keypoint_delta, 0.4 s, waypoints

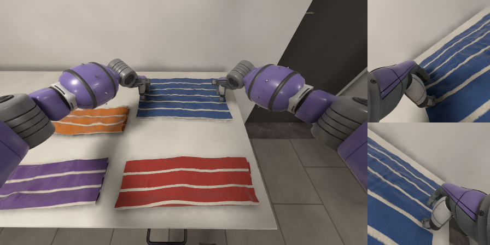R 173 465 522, -2 100 2, 2 -2 100, 39, tips 15 23 123, 21 74 125, 4 79 124, -13 77 122. L -187 465 532, 2 100 2, -2 2 -100, 40, tips 15 -22 124, 21 -74 125, 4 -79 125, -13 -77 121. Base. Head 0 52. Camera 1280, 0 79 62, 100 0 0

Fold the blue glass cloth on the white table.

R500504500501499526500499479t501515497i500490498m500491499r500491500 L499504500501499528500500474t501483497i499512499m500511499r500509500 B500500500 E500501
